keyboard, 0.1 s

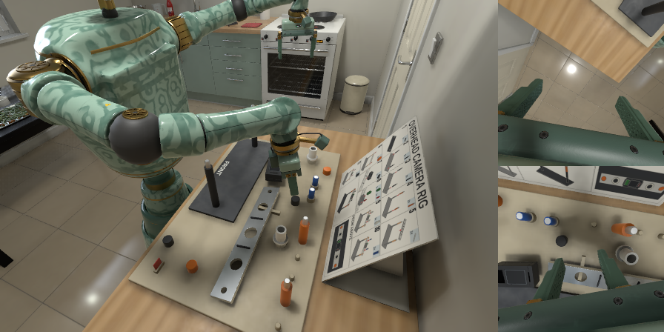R 92 481 494, 18 98 1, 1 0 -100, 50. L 165 309 1025, 1 100 7, -100 1 4, 110. Base. Camera 632, -3 64 77, 100 5 0

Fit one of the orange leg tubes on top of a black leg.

R> d6 s22 e2
